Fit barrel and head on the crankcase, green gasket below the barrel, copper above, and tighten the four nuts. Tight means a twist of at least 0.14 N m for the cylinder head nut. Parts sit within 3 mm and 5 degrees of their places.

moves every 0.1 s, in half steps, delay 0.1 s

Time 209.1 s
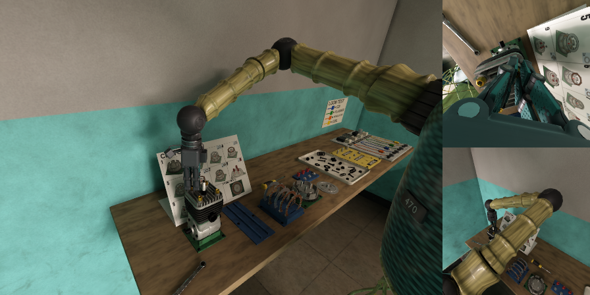C524 R481605403500600500504500600008e563499476

R498500499500544500500
R497500497500586500500
R497500497500600500500
R497500497500602500500e498500499
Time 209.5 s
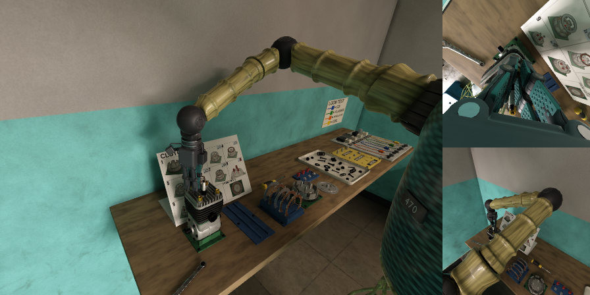C524 R481605403500600500552500585008e563498475

R498500499501604502500
R498500499499604502500
R498500499499602502500
R497500497500602500500
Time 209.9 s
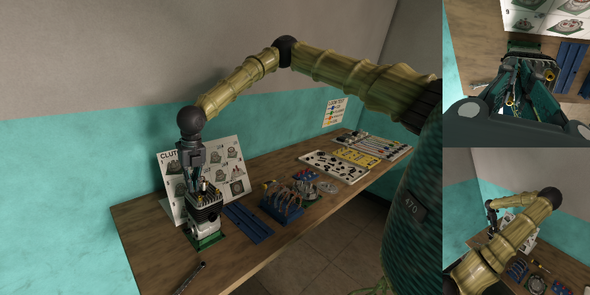C524 R481605403500600500594500534008e563497475

R497500497500602500500
R497500497499604502500
R498500499499604502500e502494499
R498500499501602502500
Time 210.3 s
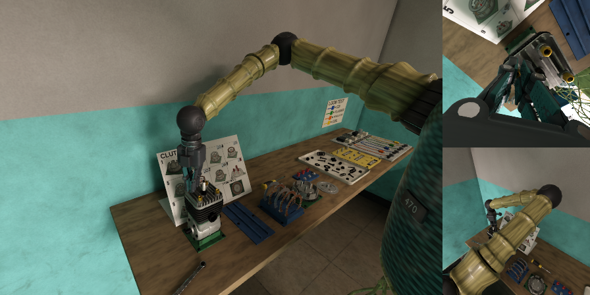C524 R481605403500600500587500450008e562495474

R498500499501604502500
R497500497499602502500
R497500497499602502500e499496498
R498500499501602502500
